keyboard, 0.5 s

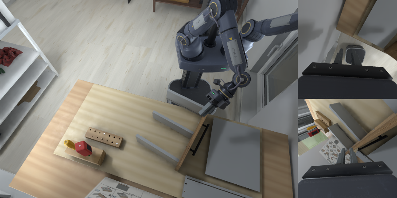R 248 756 364, -62 67 -40, 73 68 1, 14. L 696 697 369, 0 100 0, -100 0 -4, 26. Base. Camera 988, -1 86 51, 100 2 0

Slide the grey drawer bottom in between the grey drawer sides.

R> d96 f53 w26 k5 q13 j14
